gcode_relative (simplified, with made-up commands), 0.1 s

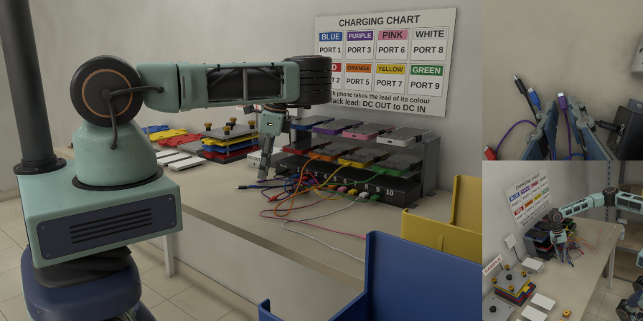R 508 294 39, -14 13 -98, 68 74 0, 17. Base. Camera -117 -689 417, 47 84 -28, 87 -50 -3

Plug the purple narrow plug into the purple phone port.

G91 G1 X0.1 Y-0.1 Z-5.0 A0.0 B0.0 C-0.2 S17.4
